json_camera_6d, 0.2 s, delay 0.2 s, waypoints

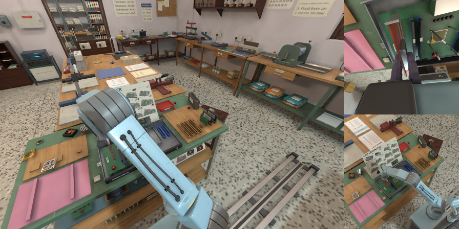R -339 139 704, 0 79 62, 85 -32 41, 11. Base. Camera 666, 0 -79 -62
{"arm": {"position": [-0.339, 0.139, 0.704], "rotation": [-0.521, -0.526, 0.673, 0.854, -0.320, 0.410], "gripper": 0.011}, "base": [0.000, 0.000, 0.000]}

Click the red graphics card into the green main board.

{"arm": {"position": [-0.337, 0.162, 0.723], "rotation": [-0.516, -0.531, 0.672, 0.856, -0.296, 0.423], "gripper": 0.000}, "base": [0.000, 0.000, 0.000]}
